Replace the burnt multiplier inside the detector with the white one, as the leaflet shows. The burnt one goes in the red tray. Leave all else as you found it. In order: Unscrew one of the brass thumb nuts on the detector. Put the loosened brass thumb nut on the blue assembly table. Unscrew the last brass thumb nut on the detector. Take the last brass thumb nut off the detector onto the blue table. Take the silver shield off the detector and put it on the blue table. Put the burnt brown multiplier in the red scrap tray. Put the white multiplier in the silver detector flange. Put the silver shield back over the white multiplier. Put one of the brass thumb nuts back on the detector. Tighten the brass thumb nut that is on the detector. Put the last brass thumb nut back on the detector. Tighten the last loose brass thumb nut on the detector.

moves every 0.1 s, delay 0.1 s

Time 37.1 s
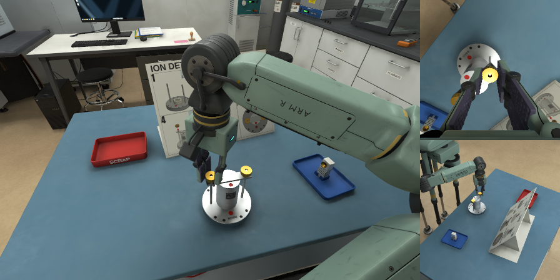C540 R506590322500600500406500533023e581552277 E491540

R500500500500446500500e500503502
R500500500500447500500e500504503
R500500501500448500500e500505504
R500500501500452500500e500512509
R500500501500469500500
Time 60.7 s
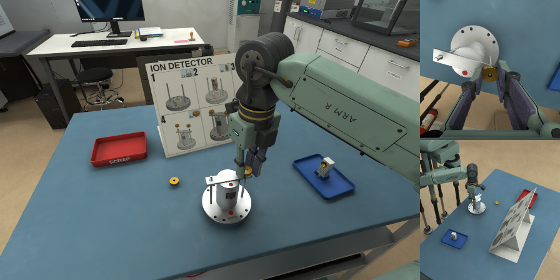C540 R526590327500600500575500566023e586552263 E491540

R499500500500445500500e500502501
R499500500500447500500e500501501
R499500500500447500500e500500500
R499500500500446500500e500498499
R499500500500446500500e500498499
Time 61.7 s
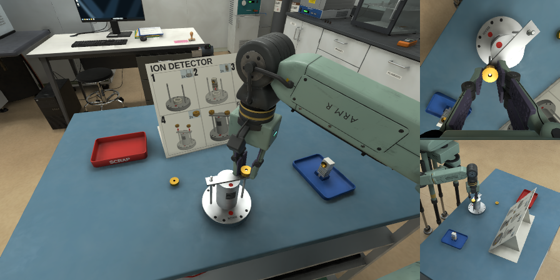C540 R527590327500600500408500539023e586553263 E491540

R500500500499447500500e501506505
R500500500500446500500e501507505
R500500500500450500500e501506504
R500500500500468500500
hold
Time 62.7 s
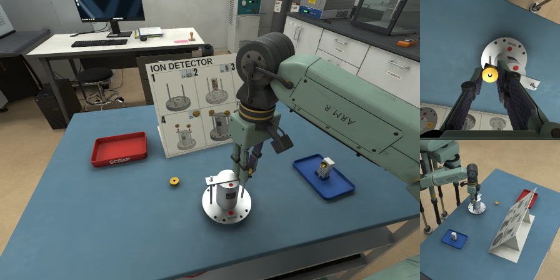C540 R527590327500600500410500456027e586554264 E491540

R500500499500547500500
R500500500500552500500e495481489
R500499500500553500500e498492496
R500500500500553500500e500499499
R500500500500553500500e500501500
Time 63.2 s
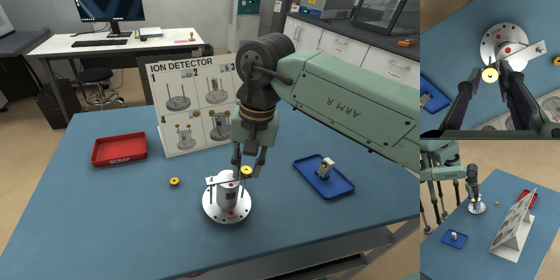C540 R527590327500600500410500543031e584546260 E491540

R500500500500553500500e500500500
R499500500500553500500e500500500
R499500500500553500500e501501500
R500500500500553500500e500499499
R500500500500554500500e500499499
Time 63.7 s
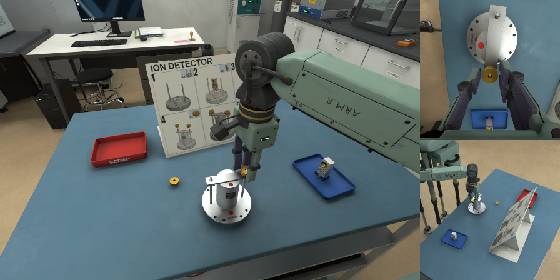C540 R526590327500600500487500599031e584546260 E491540

R500500500500553500500e501501500
R500500500500553500500e501501500
R500500500500553500500e500501500
R499500500500553500500e500501500
R499500500500553500500e500500500
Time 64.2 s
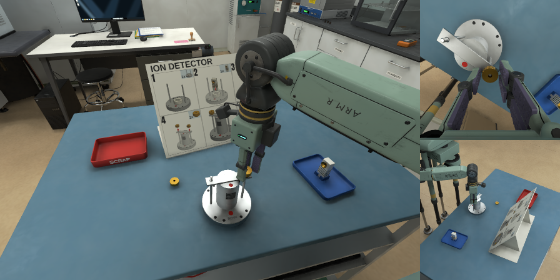C540 R526590327500600500576500565031e584546260 E491540

R500500500500553500500e500500500
R500500500500554500500e500500500
R500500501500554500500e500500500
R500500501500554500500e500500501
R500500500500554500500e500500501
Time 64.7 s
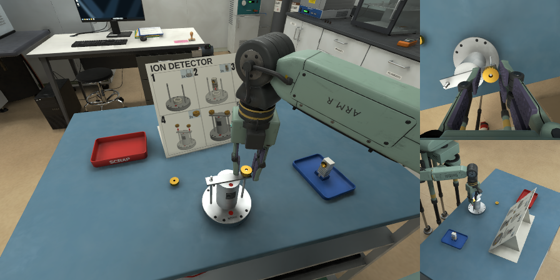C540 R526590327500600500596500472031e584546260 E491540

R500500500500554500500e500500500
R501500500500553500500e500501500
R501500500500552500500e500501500
R500500500500553500500e500500500
R500500500500553500500e500500500
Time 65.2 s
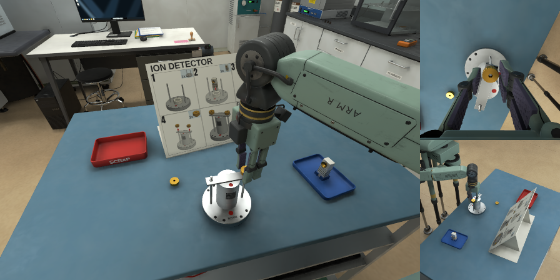C540 R526590327500600500518500402031e584546260 E491540

R500500500500552500500e498496499
R500500500500549500500e498496499
R500500500500531500500
hold
hold
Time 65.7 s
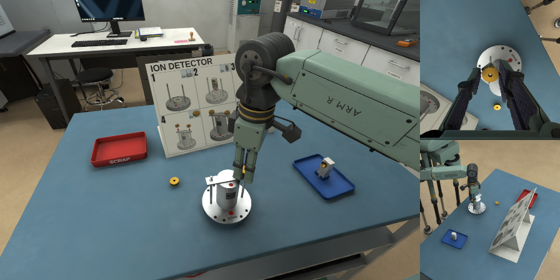C540 R526590327500600500453500412031e583544259 E491540

hold
R500500500500489500488
R500500500500476500500e505515508
R500500500500462500500
R500500500500452500500
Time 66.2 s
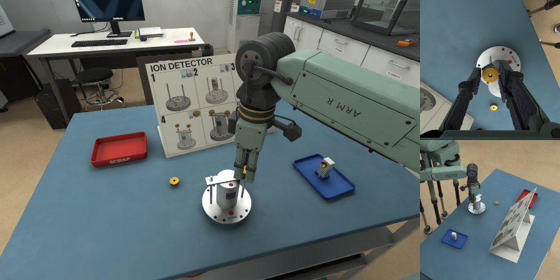C540 R526590327500600500476500403024e585550262 E491540

R500500500500448500500e502511508
R500500501500448500500e499496499
R500500501500447500494e499498500
R500500501500448500500e500501501
R500500501500446500500e500500501
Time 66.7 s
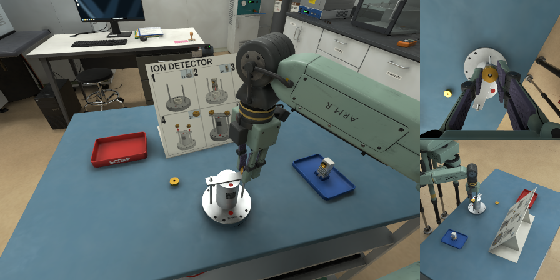C540 R526590327500600500566500425023e586553263 E491540

R500500501501446500500e500499499
R500500501501447500500e500499499
R499500501501446500500e499498499
R499500501500447500500e501502501
R499500500500447500500e500501501
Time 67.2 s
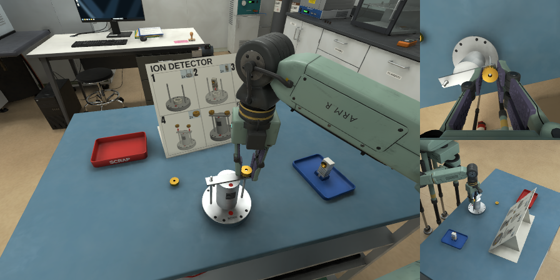C540 R526590327500600500599500514023e586552263 E491540

R499500500500446500500e500497498
R499500500500447500500e500500500
R499500500500447500500e500500500
R499500500500448501500e501502500
R499500500500447501500e501502500
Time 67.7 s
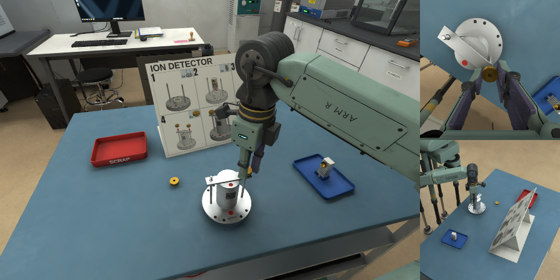C540 R526590327500600500542500591023e586553263 E491540

R499500500500446500500e499497499
R499500500500447500500e500499499
R499500500500447500500e500501501
R499500500500446500500e500500500
R500500500500446500500e500499499
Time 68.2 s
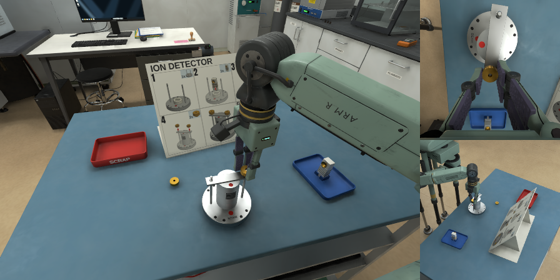C540 R527590327500600500446500584023e586553263 E491540

R500500500500448500500e500499499
R500500500500446500500e500499499
R500500500500447500500e500503502
R500500500499447500500e500500501
R500500500499446500500e501505504
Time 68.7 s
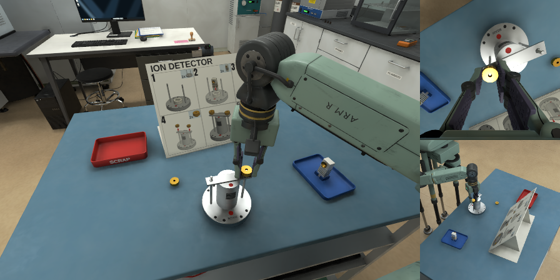C540 R527590327500600500400500502023e586553263 E491540

R500500500500450500500
R500500500500468500500
hold
hold
hold
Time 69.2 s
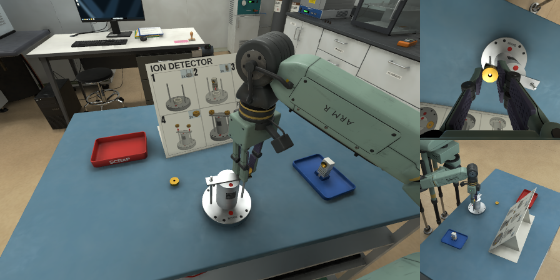C540 R526590327500600500415500447023e587558266 E491540

R501500500500511500515
R501500500500524500508
R500500500500537500500e496478487
R500500500500547500500
R500499499500552500500
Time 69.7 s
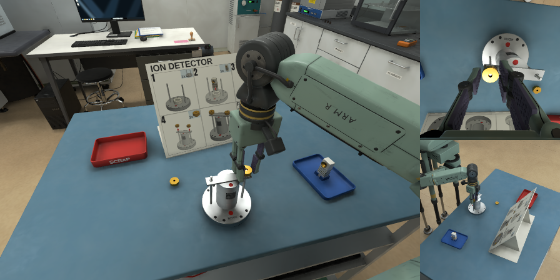C540 R526590327500600500401500485031e585550262 E491540

R500500499500554500500e496486491
R500500500500553500500e500498498
R500500500500552500500e500499498
R500500500500554500500e500500499
R500500500500554500500e501503501
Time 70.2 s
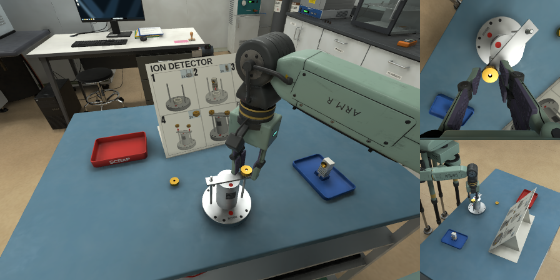C540 R526590327500600500434501575031e584545259 E491540

R500500500501553500500e500499499
R499500500500553500500e500499499
R499500500500553500500e501503502
R500500500500553500500e500500500
R500500500500553500500e500499499
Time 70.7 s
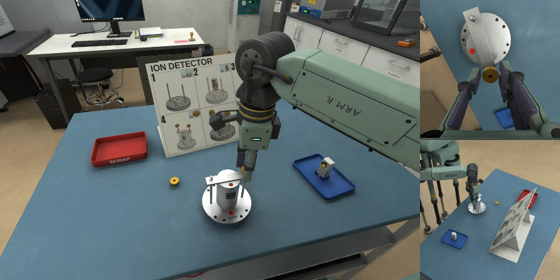C540 R526590327500600500526500597031e584546260 E491540

R500500500500554500500e501502501
R500500501500553500500e501502501
R500500500500553500500e500501501
R499500500500553500500e500500500
R500500500500553500500e500500500
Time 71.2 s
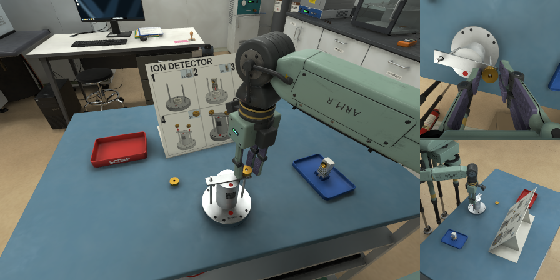C540 R526590327500600500595500530031e584546260 E491540

R500500500500553500500e500501501
R500500500500554500500e500501501
R500500501500554500500e500500500
R500500501500552500500e500500500
R500500500500552500500e500501501
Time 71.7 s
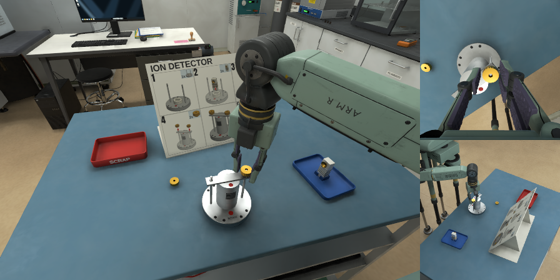C540 R526590327500600500577500437031e584546260 E491540

R500500500500553500500e500500500
R500500500500554500500e500500500
R501500500500554500500e500500500
R501500500500552500500e499497498
R500500500500548500500e498494497
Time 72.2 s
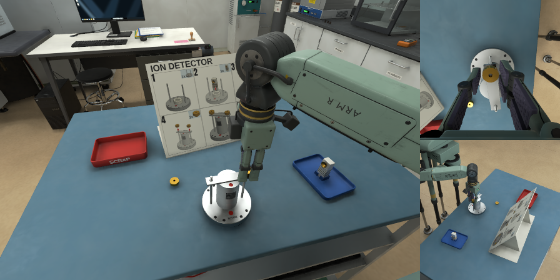C540 R526590327500600500489500401031e584546259 E491540

R500500500500530500500
R500500500499512500500
hold
hold
R500500500500488500488
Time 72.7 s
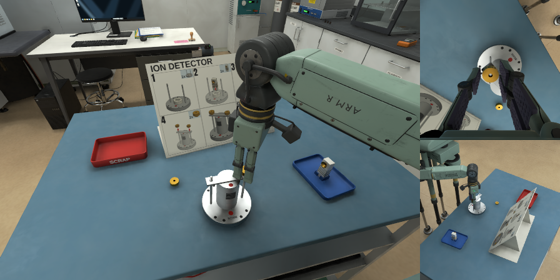C540 R526590327500600500453500411031e583544259 E491540

R500500500501475500500
R500500500500462500500e507522511
R500500500500453500500
R500500500500448500500e503513507
R500500500500447500500e500501501
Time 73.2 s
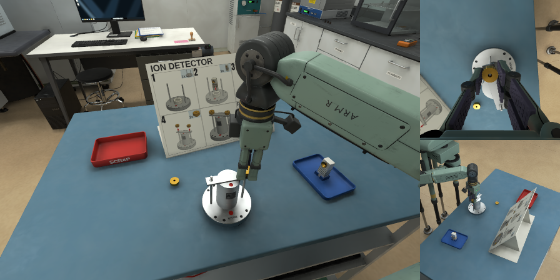C540 R526590327500600500514500401023e586553263 E491540

R500500500500447500493e500498499
R500500501500447500504e500498499
R500500501500448500500e500499499
R500500500500447500500e501503501
R499500500500446500500e501501500
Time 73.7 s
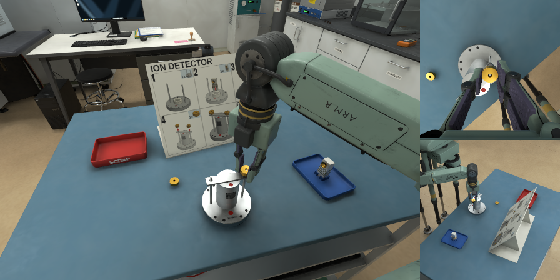C540 R526590327500600500590500456023e586552264 E491540

R499500500500446500500e500497498
R499500500500447500500e500500500
R499500500500447500500e500499499
R499500500500447500500e501503501
R499500500500447501500e500502501
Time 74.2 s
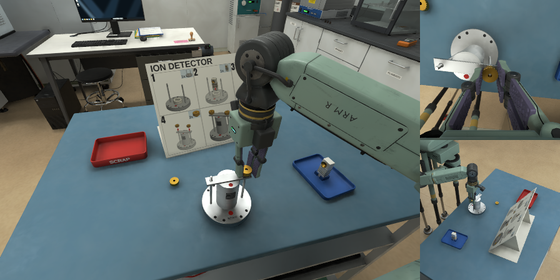C540 R526590327500600500586500552023e586553263 E491540

R499500500500446501500e499497498
R499500500500447500500e500499499
R499500500500447500500e501502501
R499500500500446500500e500501501
R499500499500447500500e500500500
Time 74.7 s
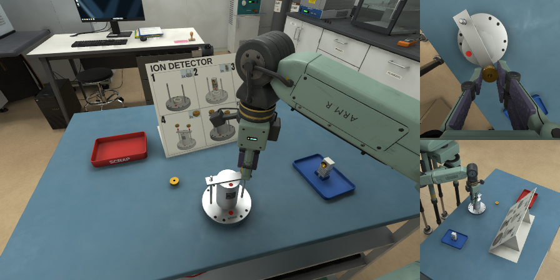C540 R526590327500600500503500600023e586553263 E491540

R500500499499447500500e500499499
R500500499499447500500e500498499
R500500499499446500500e500503503
R500500500499447500500e500501501
R500500500499447500500e499496498
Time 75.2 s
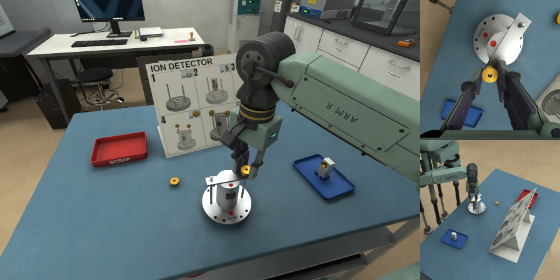C540 R527590327500600500418500558023e586553263 E491540

R500500500500446500500e500499500
R500500500500446500500e500499500
R500500500500447500500e501506504
R500500500500450500500
R500500500500469500500
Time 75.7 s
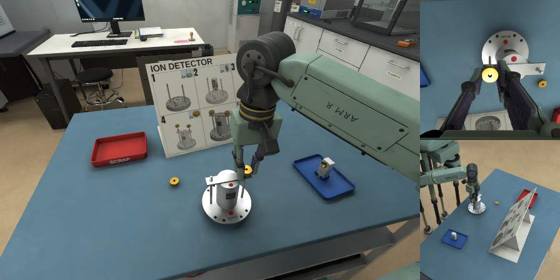C540 R526590327500600500407500464023e587556265 E491540

R500500500500488500500
hold
hold
R501500500500512500515
R501500500500524500507
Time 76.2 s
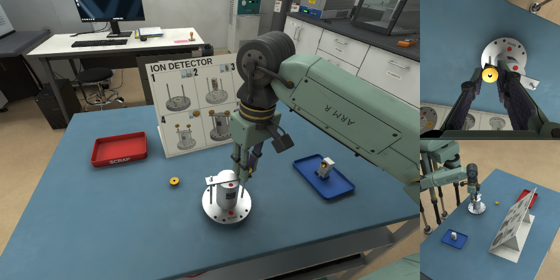C540 R526590327500600500414500448023e587557266 E491540

R500500500500537499500e496478488
R500500500500548500500
R500499499500553500500
R500499499500553500500e496486492
R499500500500553500500e499497498
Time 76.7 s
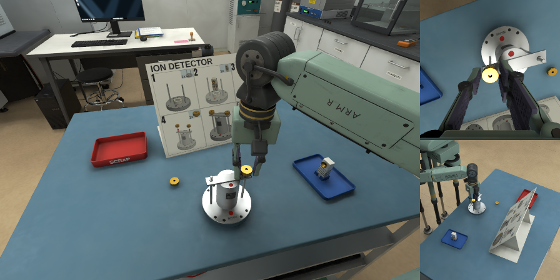C540 R527590327500600500406501535030e584546260 E491540

R500501500500552501500e500501499
R500500500500553500500e501501499
R500499500500553500500e501501500
R500500500500553500500e500500500
R500500500500554500500e500500500
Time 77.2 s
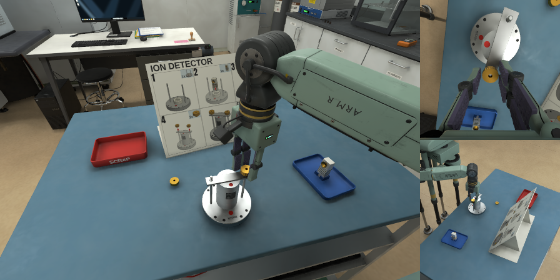C540 R526590327500600500467500595030e584546260 E491540

R500500500500554500500e500500500
R500500500500553500500e500500500
R500500500500553500500e500500500
R499500500500554500500e500500500
R499500500500552500500e500500500
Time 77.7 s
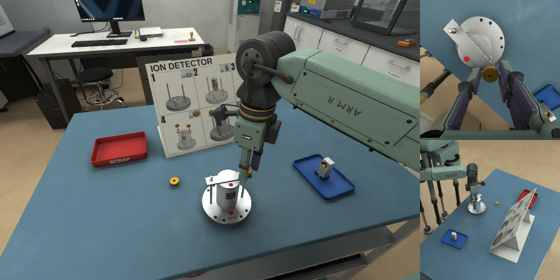C540 R526590327500600500562500578030e584546260 E491540

R500500500500553500500e500500500
R500500500500554500500e500500500
R500500501500553500500e500500500
R500500501500554500500e500501501
R500500500500553500500e501504503
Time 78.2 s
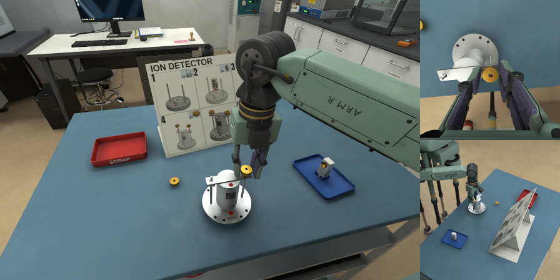C540 R526590327500600500600500491030e584546260 E491540

R500500500500553500500e500500501
R500500500500554500500e499498500
R500500500500552499500e500502502
R500500500500552500500e499500500
R500500500500553500500e499498499
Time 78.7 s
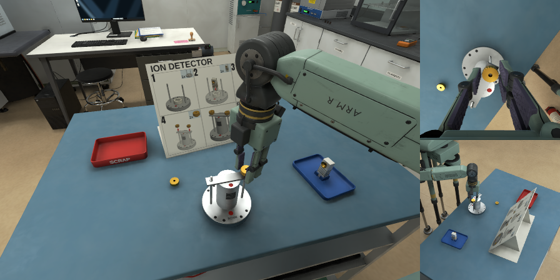C540 R526590327500600500539500408030e584546260 E491540

R501500500500554500500e501502501
R501500500500553500500e500500500
R500500500500550500500e500499499
R500500500500532500500
Re501502501
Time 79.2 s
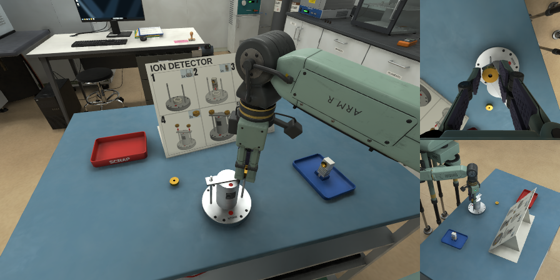C540 R526590327500600500457500410030e584546260 E491540

hold
hold
R500500500500489500488
R500500500500476500500
R499500500500462500500
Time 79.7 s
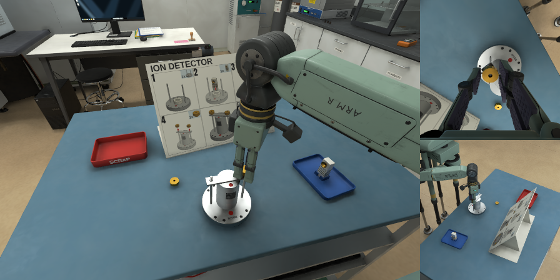C540 R527590327500600500464500407028e585549261 E491540

R499500500500452500500e502511508
R500500501500447500500e501507505
R500500500500447500500e500502502
R499500500500447500494e499496498
R499500500500447500500e500499500
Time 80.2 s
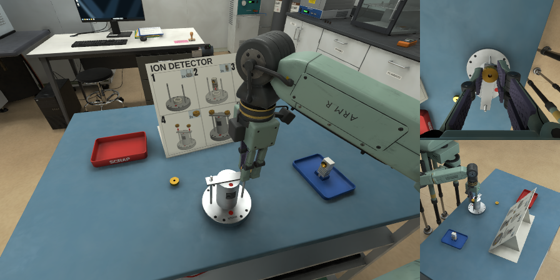C540 R526590327500600500550500414023e586552263 E491540

R499499500500446500500e501502501
R499499500500446500500e500501501
R499500500500447500500e500500500
R499500500500447500500e500499499
R499500500500447500500e500498499
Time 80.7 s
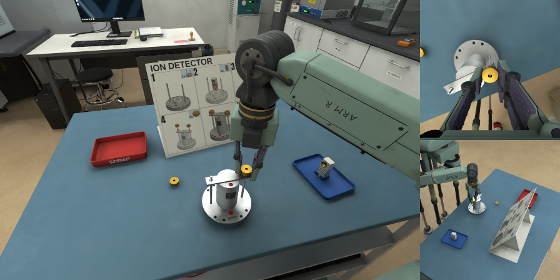C540 R526590327500600500600500496023e586552263 E491540

R499499500500447500500e501503502
R499500500500446500500e500501501
R499500500500447500500e499497498
R499500499500446500500e500500500
R500500499500447500500e500500500
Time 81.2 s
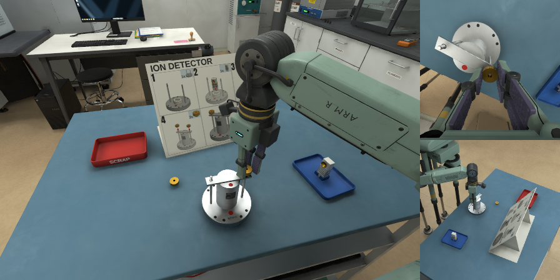C540 R526590327500600500558500581023e586552263 E491540

R500499499500447500500e500502501
R500499499500446500500e500501500
R500499500499447500500e499496499
R500500500500447500500e500499500
R500500500500447500500e500501501
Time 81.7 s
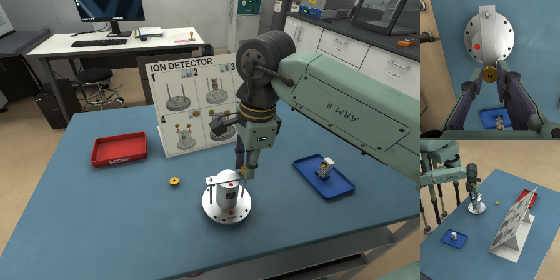C540 R526590327500600500464500593023e586553263 E491540

R500499500500447500500e499497499
R500499500500447500500e500500500
R500499500500447500500e500501501
R500499500500448500500e500500500
R500499500500447500500e500503503
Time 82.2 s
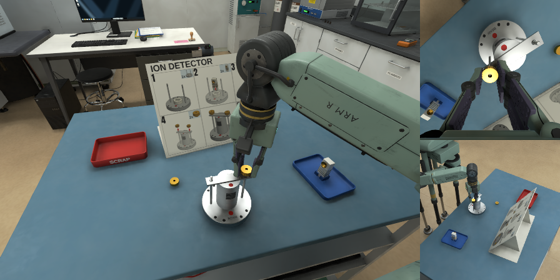C540 R526590327500600500402500521023e586553263 E491540

R500499500500446500500
R500499500500450500500e501507505
R500499500500469500500e499495498
hold
hold
